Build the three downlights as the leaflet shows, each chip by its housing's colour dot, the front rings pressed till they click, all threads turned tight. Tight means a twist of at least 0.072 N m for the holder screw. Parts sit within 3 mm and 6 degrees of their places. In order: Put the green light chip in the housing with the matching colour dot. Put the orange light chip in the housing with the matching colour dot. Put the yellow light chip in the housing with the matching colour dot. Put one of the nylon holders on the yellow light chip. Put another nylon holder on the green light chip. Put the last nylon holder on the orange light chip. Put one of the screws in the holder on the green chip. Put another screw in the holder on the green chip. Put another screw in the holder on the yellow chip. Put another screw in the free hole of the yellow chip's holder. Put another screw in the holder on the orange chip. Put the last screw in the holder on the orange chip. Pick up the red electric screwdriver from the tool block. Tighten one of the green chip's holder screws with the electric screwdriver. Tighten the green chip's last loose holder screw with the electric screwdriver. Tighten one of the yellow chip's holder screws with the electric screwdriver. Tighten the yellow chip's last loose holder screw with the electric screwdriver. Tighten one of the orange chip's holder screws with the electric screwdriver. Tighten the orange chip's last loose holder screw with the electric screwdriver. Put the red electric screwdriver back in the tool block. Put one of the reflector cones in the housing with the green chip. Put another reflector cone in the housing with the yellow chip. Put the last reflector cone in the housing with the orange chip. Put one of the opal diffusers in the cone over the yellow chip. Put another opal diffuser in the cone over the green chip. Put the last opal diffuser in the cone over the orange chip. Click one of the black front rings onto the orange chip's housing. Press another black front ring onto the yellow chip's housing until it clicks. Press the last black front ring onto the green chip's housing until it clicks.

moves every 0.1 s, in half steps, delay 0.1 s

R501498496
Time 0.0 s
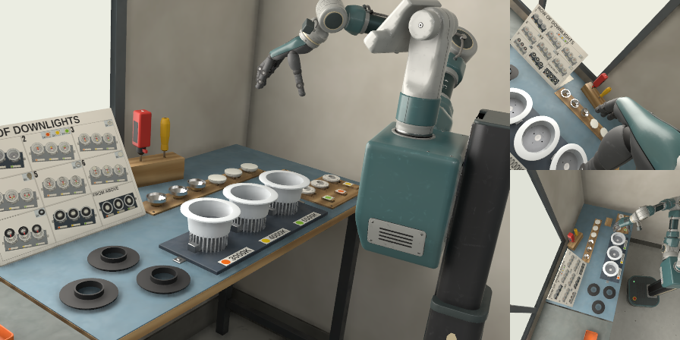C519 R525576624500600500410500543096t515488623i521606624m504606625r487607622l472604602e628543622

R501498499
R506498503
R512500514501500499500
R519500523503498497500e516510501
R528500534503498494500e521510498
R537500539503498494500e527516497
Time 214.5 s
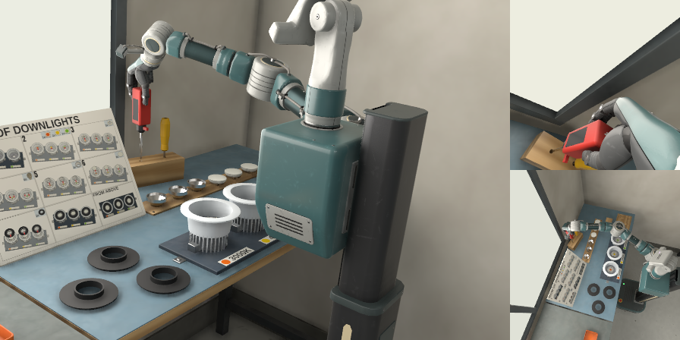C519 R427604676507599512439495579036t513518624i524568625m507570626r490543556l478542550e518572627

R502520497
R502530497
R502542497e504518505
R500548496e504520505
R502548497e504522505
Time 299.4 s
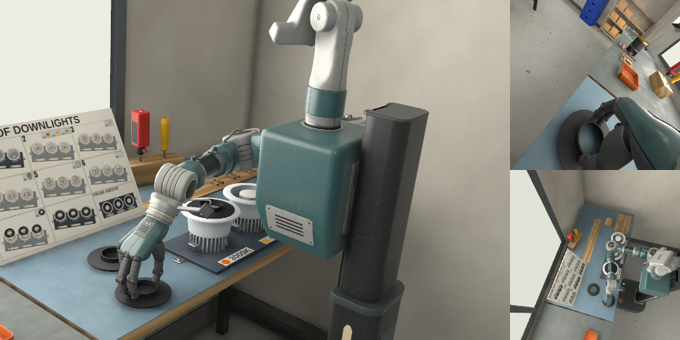C519 R459664518500600500443500418052t515511624i524578625m506578625r490540562l479540556e506617613

Rr500500497l500500498
R499498497
R499482497r500501497l500500498
R501460498
R501430498l500501498
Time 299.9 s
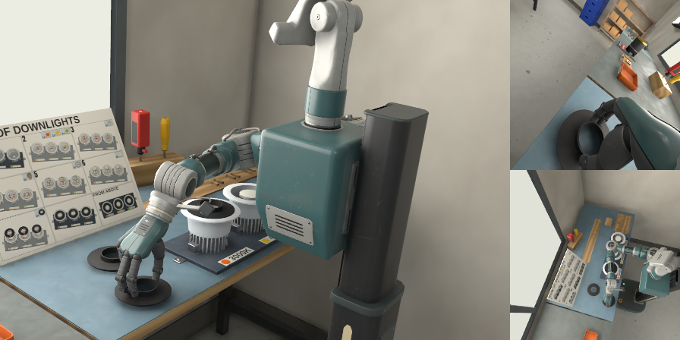C519 R459662518500600500443500418052t515511624i524577625m506578625r491541558l479539553e505616613

R503406499r499501498
R506392506e490430513
R514394520
R529414545r500502499l500501499
R542438570
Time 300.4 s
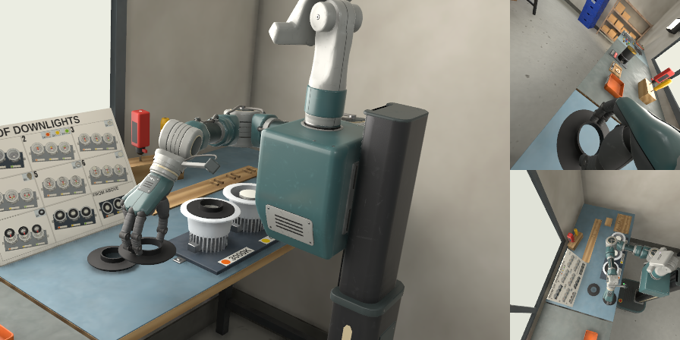C519 R461638520500600500443500418052t515511624i524577625m506578625r490542556l478541551e503603616

R552466588
R557486595
R559498596
R557498595
R557498595503500499500
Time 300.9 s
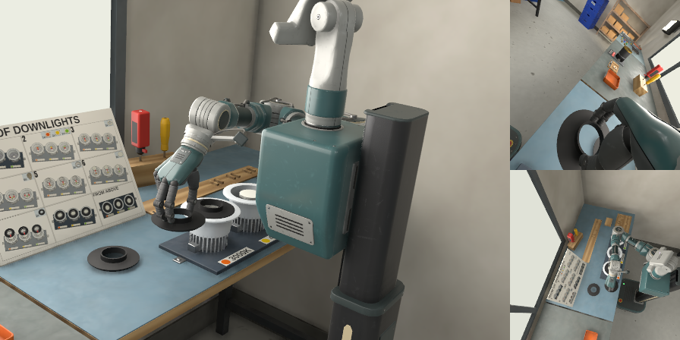C519 R476632546500600499443499418052t515511624i524577625m506578625r490543556l478542551e531600635

R557498595e628494540
R557498595e636492533
R557496595e639492521
R557496595e638494508
R557496595e630490497
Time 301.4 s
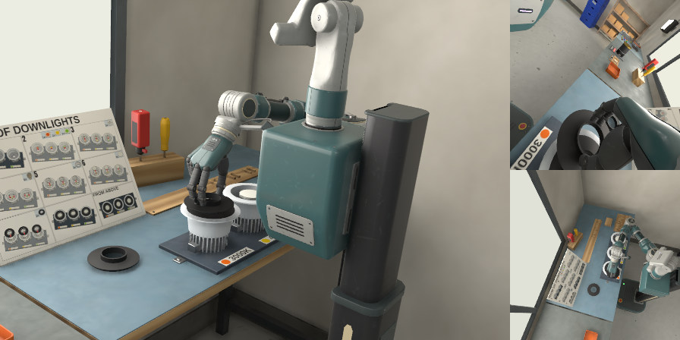C519 R490631571499600500443500418052t515511624i524577625m506578625r490543556l478542551e564598642

R557498595t500516498i500492499e628488489
R557498595e622484480
R555496594
R555498594
R555500594
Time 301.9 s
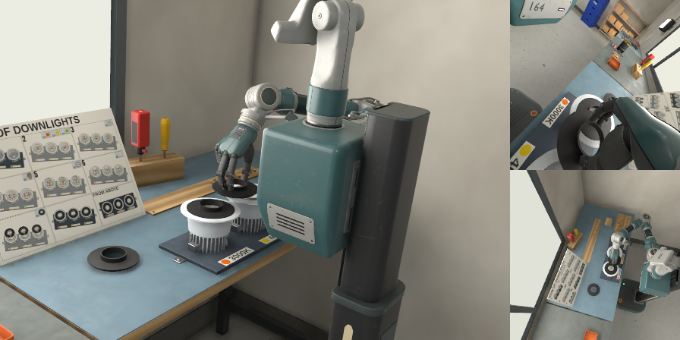C519 R503630593500600500443500418052t514511624i524577625m506578625r490543556l478542551e589595639

R552508588
R535524561
R519538530
R505530508
hold
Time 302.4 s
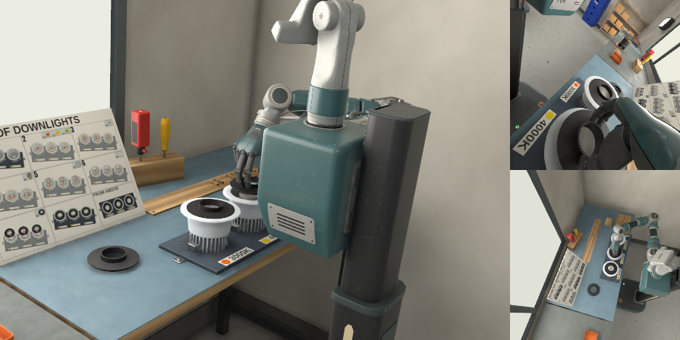C519 R513636610500600500443500418052t514511624i524577625m506578625r490543556l478542551e604592632

R499500497
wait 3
Rt502516499
R499498497
hold
hold
R499506495
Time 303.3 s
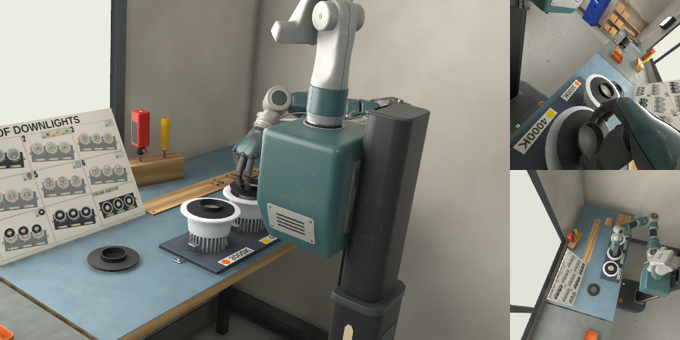C519 R512636610500600500443500418052t515511624i524577625m506578625r490543556l478542551e604592632

R497512493502500501500
R497514493
R498512496
R499514497
R501514498
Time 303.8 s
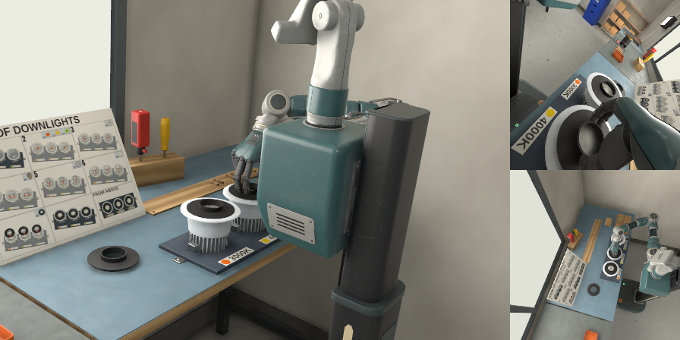C519 R512639609500600501443501418052t515511624i524577625m506578625r490543556l478542551e604593632

R502516497
R501522498
R501528498
R501532498
hold
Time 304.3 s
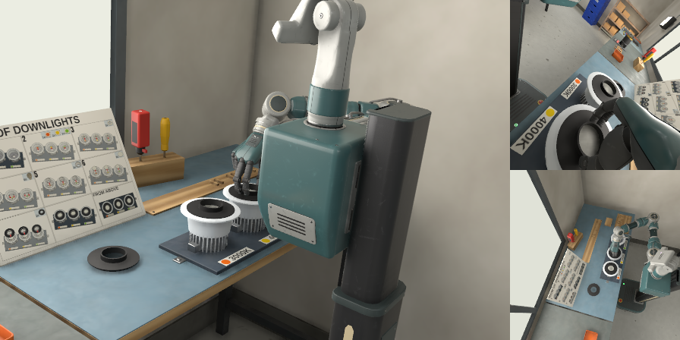C519 R512640609499600501443500418052t515510624i524576625m506577625r490543556l478542551e604593632

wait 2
R503520499
R503510499
R501500498
R501492498
R500490496
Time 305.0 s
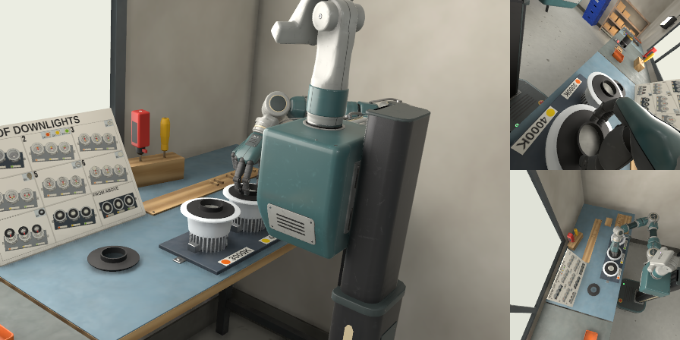C519 R512640609500600501443501418052t515511624i524577625m506578625r490543556l478542551e604593632

hold
R500492496
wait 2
Rt500508499i499496499m500496499
Rt500500499i500500499m500499500
R500492496t500499500i500501500m500501500
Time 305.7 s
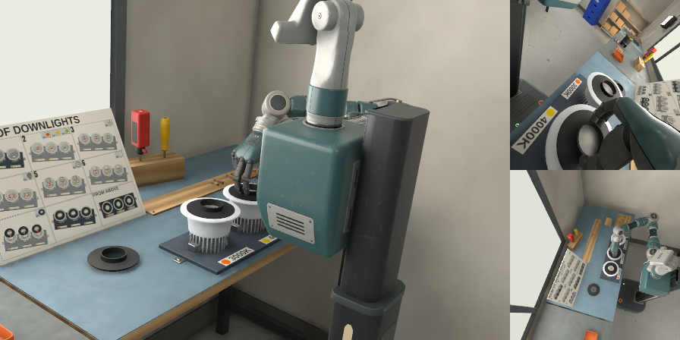C519 R512639609500600501443501418053t515510624i524578625m506578625r490543556l478542551e604593632

Rt500499500i500502500m500502500
Rt500499501i500503501m500503500
Rt500498500i500503500m500503500
Rt500497500i500504500m500504500
Rt500499500i500505500m500504500r500499502l500499501
R501496498t501501500r500498506l501498505
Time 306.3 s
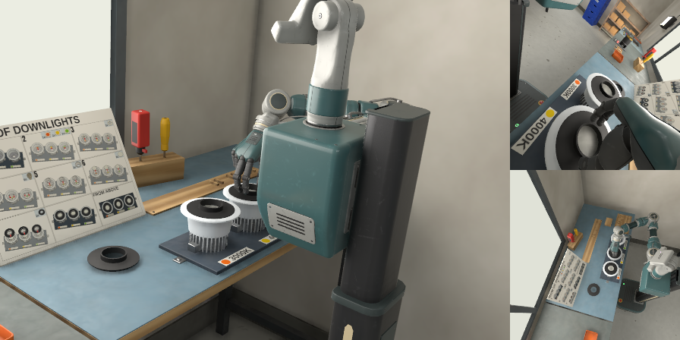C519 R512638609500600501443501418061t514506624i524582625m506583625r490543556l478542551e604593632

R501490498m500502500r500498504l500499504
R494472494t500499500i499503500m500504500r500497504l501499506
R483448485t500498500r500498504
R461450467l501499504
R434478446i500501500l500500502e425516532
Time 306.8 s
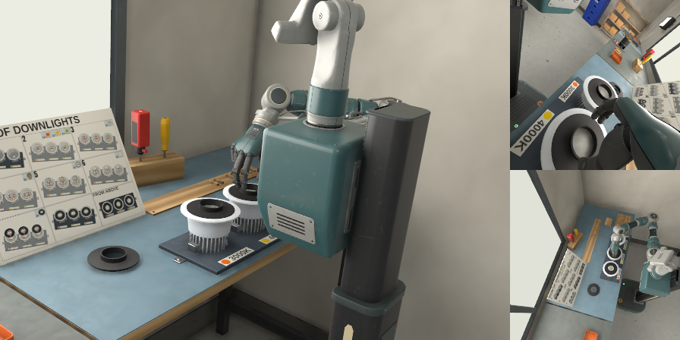C519 R511633608499600501443501418066t515506625i524587625m507587625r490540562l479539557e602593633

R413506431r500500502e397522536
R406514424l500500501e387520532
R406516424r500501501
R406516424r500501501
R406516424499500502500
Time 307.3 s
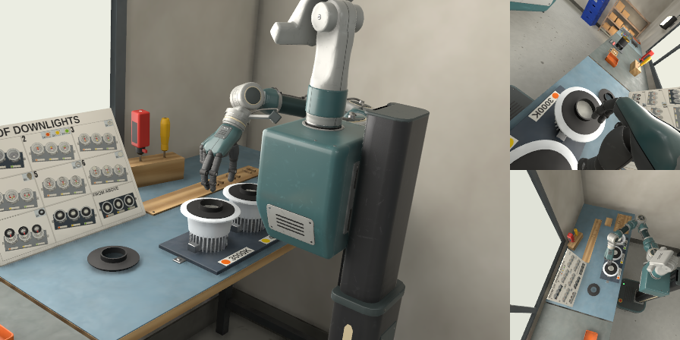C519 R490632593500600501443501418068t515505624i524588625m507588625r490539565l479539560e576598641

R406514424
R407514425
R407516425e382508478
R407516425500500500500
R406516424
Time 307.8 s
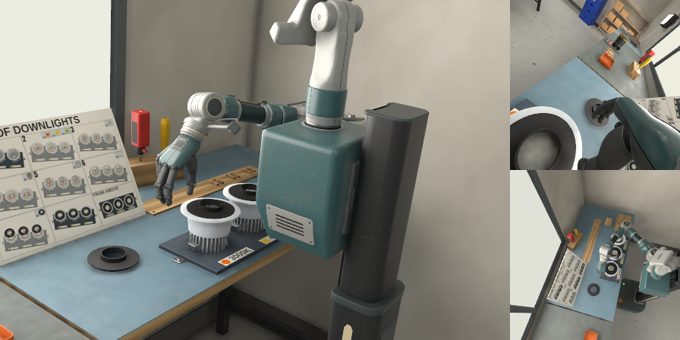C519 R466636574500600501443501418068t515505624i524588625m507588625r490540566l479539560e545602639

R406518424499500502500
R406522427
R416538435
R431566444e439528454
R453584462
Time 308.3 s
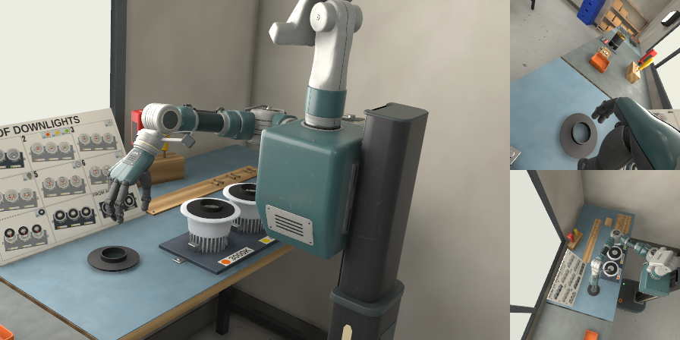C519 R441644555501600500443501418068t515505624i524588625m507588625r490540566l479539560e515607625

R476582481
R494562494
R501532498
hold
R501500498500500500500
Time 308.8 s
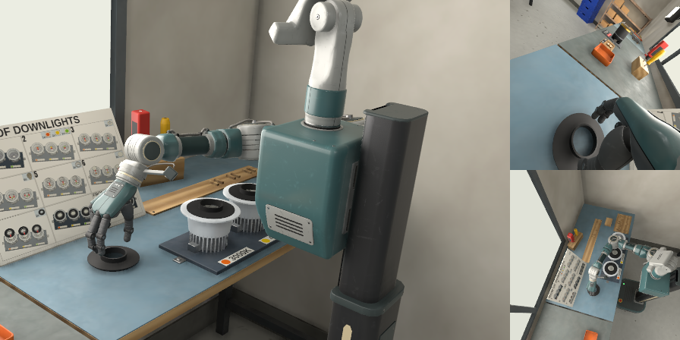C519 R436659551500600500443500418068t515505624i524588625m507588625r490540566l479539560e513613622

hold
hold
R499512497
R499526497
R499530497
R501522498
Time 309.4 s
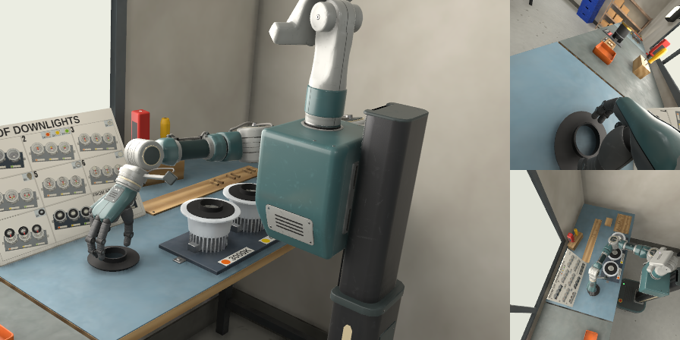C519 R436662551500600500443500418068t515505624i524588625m507588625r490540566l479539560e513614621

hold
R501504498
hold
Rt500505500i500495500m500495500
hold
Ri500495500m500495500
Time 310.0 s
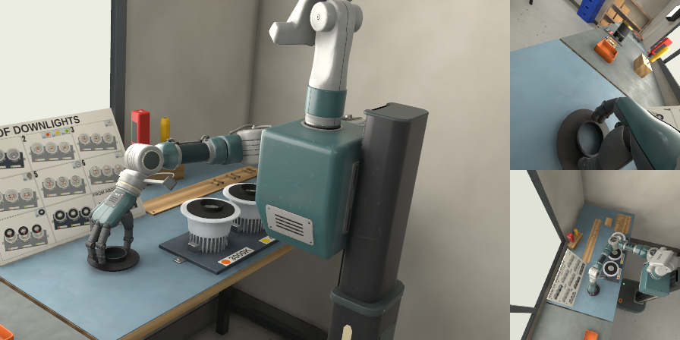C519 R436664551500600500443500418061t515508625i524584625m507586625r490540566l479539560e514616621

Rt500504500i500495500m500495500
Rt500504500i500495500m500495500
Rt500499500i500495500m500495500
Ri500499500m500495500
Rm500495500
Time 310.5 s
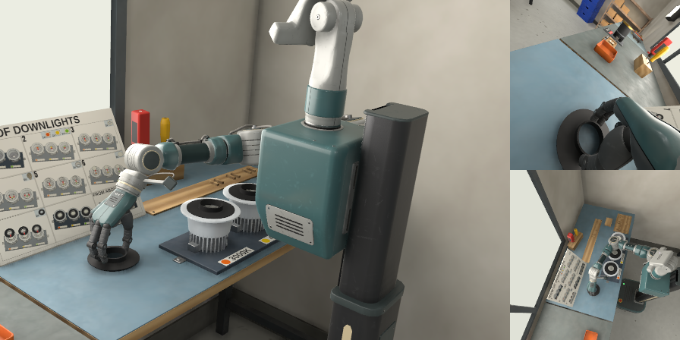C519 R436664551500600500443500418055t515510625i524579625m507580625r490540566l479539560e514616621

Ri500501500m500495500
Rm500495500
Rt500502500i500499500m500499500
Rt500508500i500496500m500498500r500500499l500500499
Rt501515499i500494499m500496498r500500497l501500497
Rt501517499i499493499m500493498
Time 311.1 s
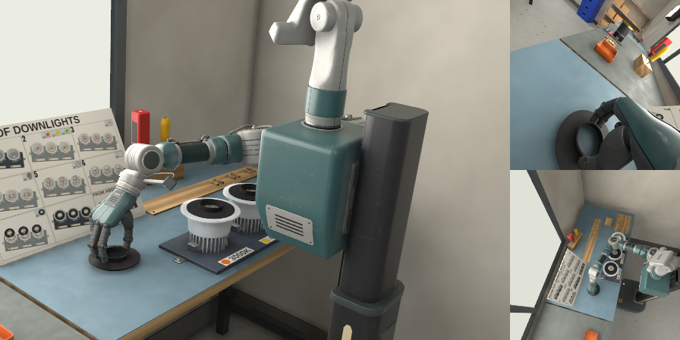C519 R436664551500600500443500418053t515509625i524578625m506577626r490540565l478539559e514616621

Rt500515499r500500497
Rt500515498i499492499m500491498r500500497l501500497
hold
Rr500500497
Rr500500497l500500498
R502496497
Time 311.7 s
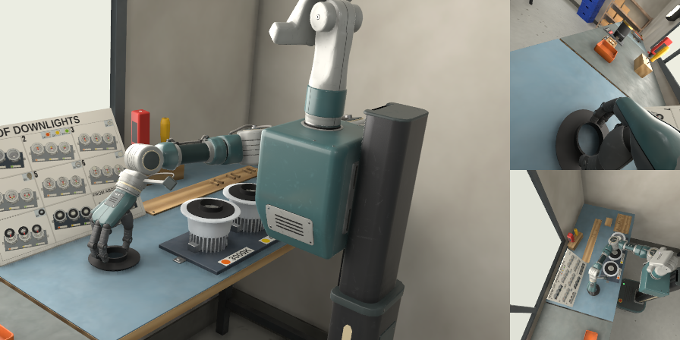C519 R436664551500600500443500418051t515510624i524577625m507576625r490540560l480539555e514616621

R502480497
R499456497t501516499r499501498l500501498
R499424497
R501400498e487448506
R504382500e491436511
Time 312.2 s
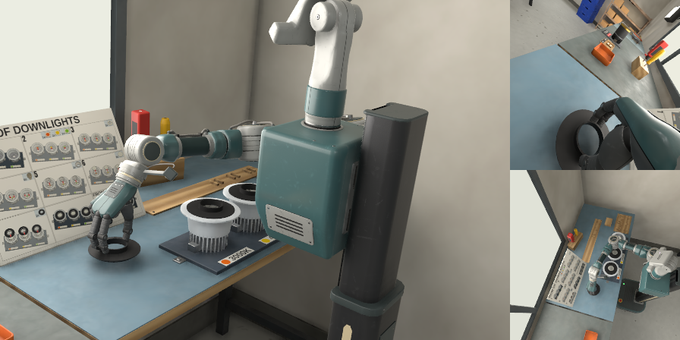C519 R436656551500600500443500418051t515510624i524577625m507576625r490540557l479540552e513612622

R510384506r500502499l500501499e496436511
R532400524e519452523
R554422546e547468538
R575456566e575486550
R584482574e595494555
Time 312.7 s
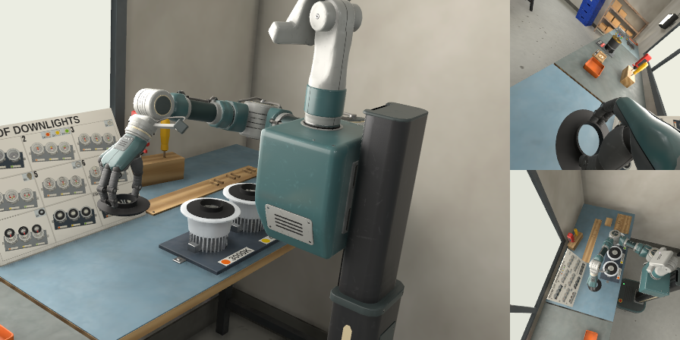C519 R442630556500600500443500418051t515510624i524577625m507576625r490542556l478541551e516599627

R589502577
R589504577
R587504576
R587504576501500498500
R586504578
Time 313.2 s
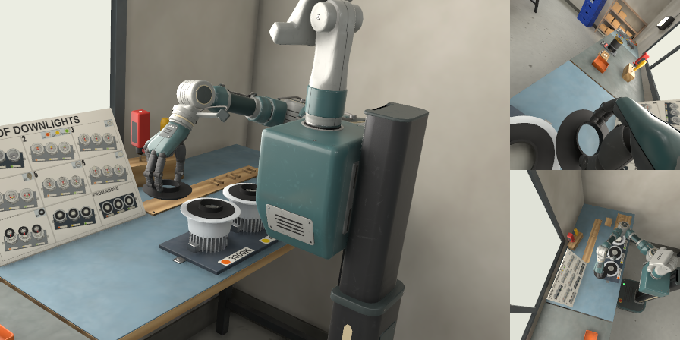C519 R466629578499600500443500418051t515510624i524577625m507576625r490542556l478541551e548600641

R588504579e619492511
R589504577
R589504577
R587504576
R586502578
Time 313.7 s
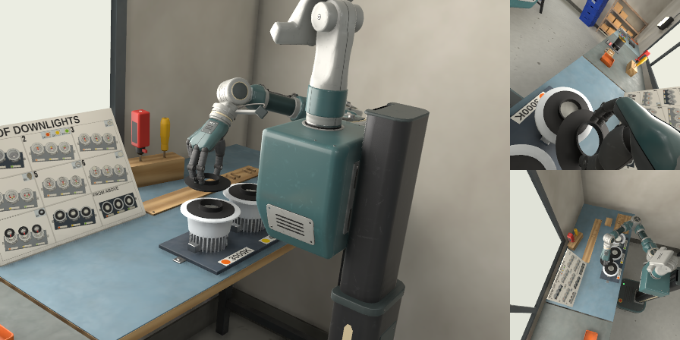C519 R486630597500600500443500418051t515510624i524577625m507576625r490542556l478541551e573599642

R587502576
R587502576
R586504578
R586502578
R586502578
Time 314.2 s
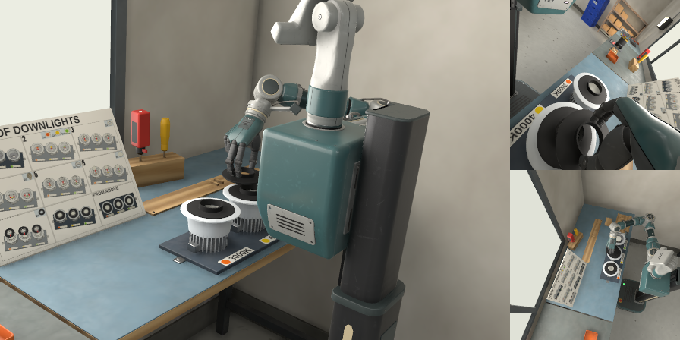C519 R510631619500600500443500418051t515510624i524577625m507576625r490542556l478541551e603593633

R587502576
R587504576503500499500
R584506574
R565520555
R540532534
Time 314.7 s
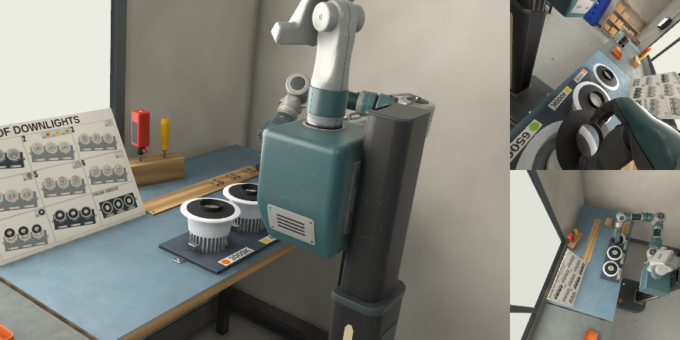C519 R532632639500600501443500418051t515510624i524577625m507576625r490542556l478541551e616587625

R518526513
hold
hold
R499498497
hold
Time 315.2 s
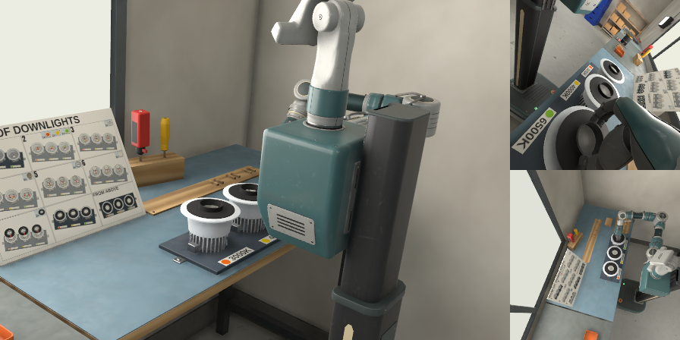C519 R536636642500600501443501418051t515510624i524577625m507576625r490542556l478541551e617586624

R499502497
R499510495
R499514495
R499514495
R499512497
R499514497
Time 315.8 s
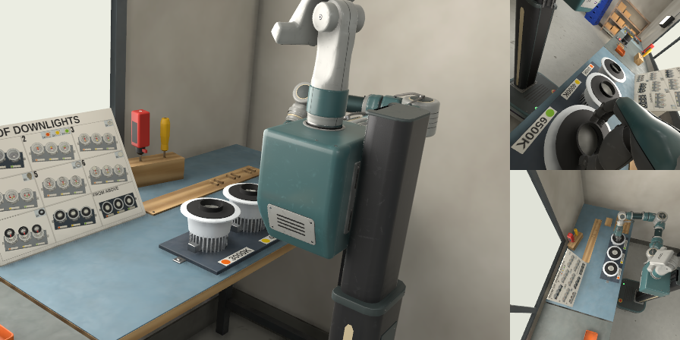C519 R535639642500600501443501418051t515510624i524577625m507576625r490542556l478541551e616586624

R501514498
R501518498
R501524498
R501530498
R501532498
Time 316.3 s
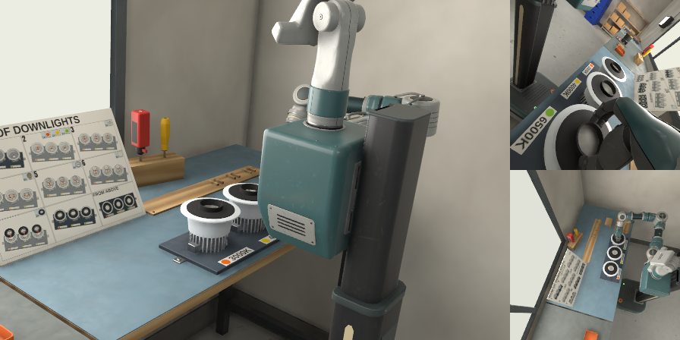C519 R535640641499600501443500418051t515509624i524576625m507575625r490542556l478541551e616586624

hold
hold
R502520501
R502510501
R500500500
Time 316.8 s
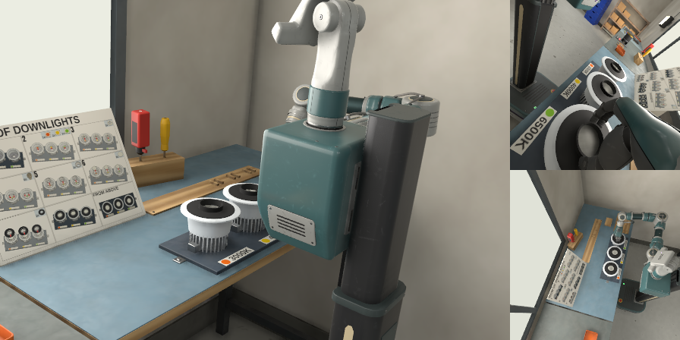C519 R535640641500600501443500418051t515509624i523576625m507575625r490542556l478541551e616586624

R501492498
R499490497
R500492496500500500500
R500492496
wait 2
Rt500508500i500496500m500495499
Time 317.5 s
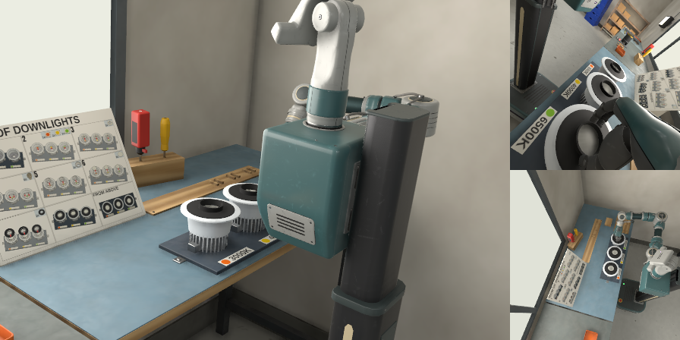C519 R535640642500600500443500418052t515510625i524577625m507577625r490542556l478541551e616586624

Rt500501500i500501500m500499500
Rt500499500m500501500
Rt500499500i500502500m500502500
Rt500498500i500502500m500502500
Rt500498500i500503500m500503500
Rt500497500i500506500m500507500r500500503l500500502
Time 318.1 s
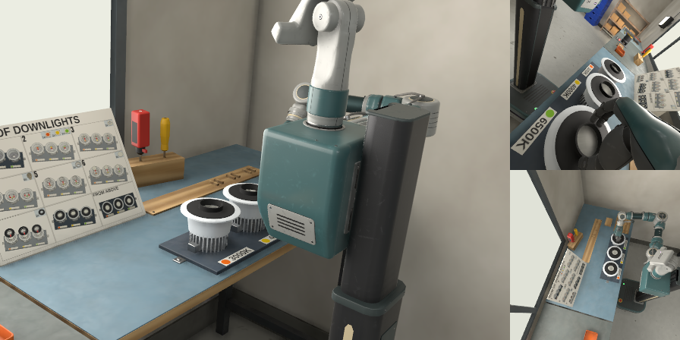C519 R535639642500600500443500418057t515507625i524580625m507579626r490542556l478541551e616586624

Rt500499500r500499504l500499503
Rt500502500r500497504l501498506
R499498497r500499505l500499504
hold
R499494497r500500504l500500502
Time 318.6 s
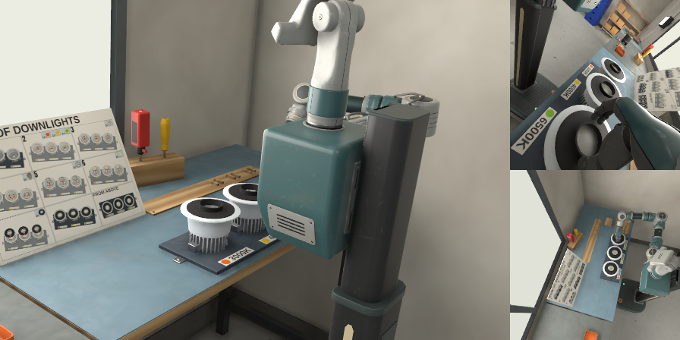C519 R535639642500600500443500418062t515508625i524585625m507586626r490541562l478540556e616586624

R501478498r500500502
R501452498r500500502
R502426497t500494500i500507500m500506500r500500502l501500502
R500406496t500488500i500512500m500512500
R499404497t500484500i500516500m500516500
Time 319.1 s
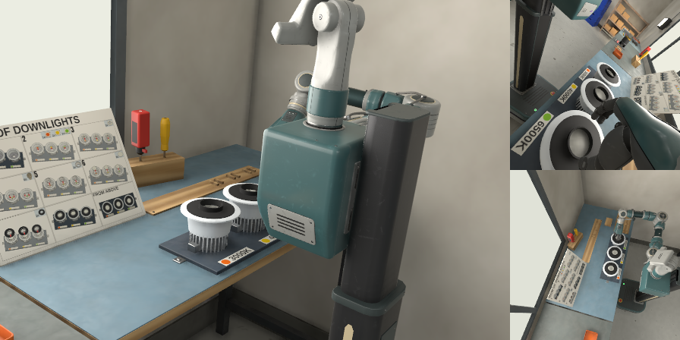C519 R535628642500600501443500418068t515505625i524589626m507589626r490540566l479539559e616586624

R499418497t500487498i500510500m500513499
R499446497t500492499i500506500
R500474496i500503499
hold
hold
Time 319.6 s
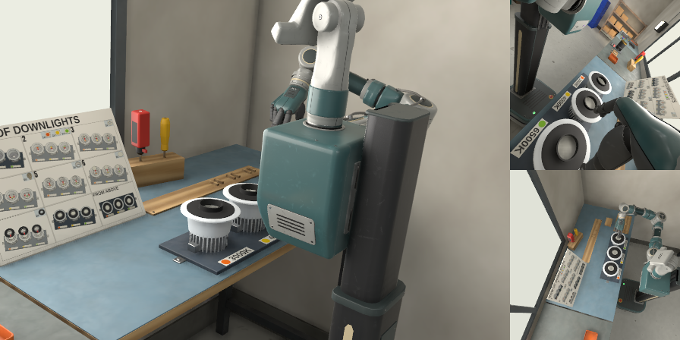C519 R535613642500600500443500418096t515489623i524602626m507604625r490540566l479539559e614587626

hold
hold
hold
hold
hold
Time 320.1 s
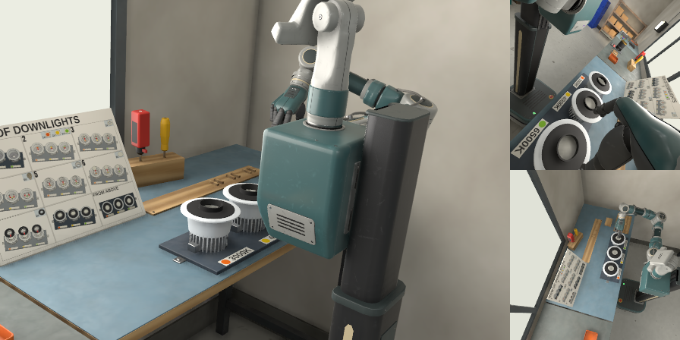C519 R535613642500600500443500418096t515489623i524601626m507604625r490540566l479539559e614587626

hold
hold
hold
hold
hold
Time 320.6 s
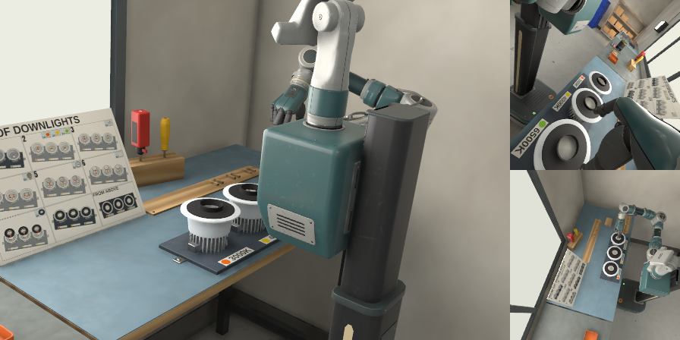C519 R535613642500600500443500418096t515489623i524601626m507604625r490540566l479539559e614587626

done
